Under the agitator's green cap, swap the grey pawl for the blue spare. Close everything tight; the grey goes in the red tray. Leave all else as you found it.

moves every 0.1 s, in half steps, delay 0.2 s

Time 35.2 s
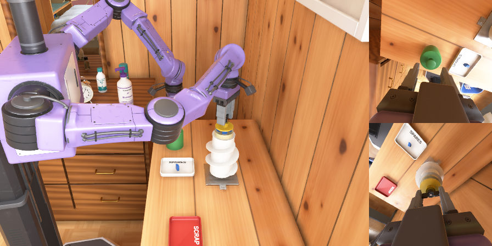C531 R533637479500600500538500593043e487594410 L489665527500600500519500402056e435560568

R500496500500334500500
R500496500500332500500
R500496500500332500500
R500496500500334500500
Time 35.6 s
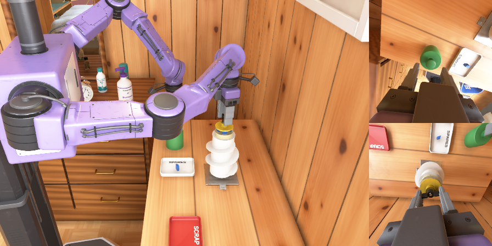C531 R533637479500600500452500588043e487590409 L489665527500600500519500402056e435560568

R500496500500334500500e502482498
R500494502500334500500
R500494502500334500500
R500494502500334500500
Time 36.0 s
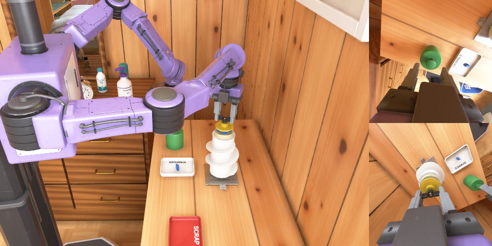C531 R533637479500600500402500517043e488587409 L489665527500600500519500402056e435560568

R500494502500334500500
R500494500500332500500
R500494500500332500500
R500494500500342500500
